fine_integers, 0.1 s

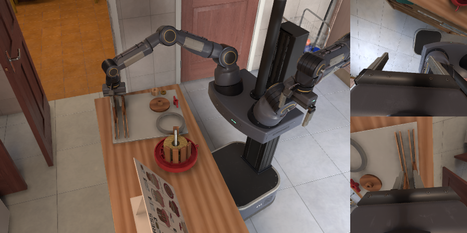R 644 -323 153, 0 0 -100, 92 -39 0, 25. L 180 359 404, 0 0 -100, 0 -100 0, 110. Base. Camera 1014 874 1233, -37 -62 -69, -85 52 0
64402,-32284,15334,-26167,-17338,47,2467,18046,35924,40440,31373,-15,62,11000,0,0,0

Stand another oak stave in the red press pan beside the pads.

65683,-34733,14395,-25784,-17893,-4,2467,18033,35928,40439,31373,-14,51,11000,-17,-14,0
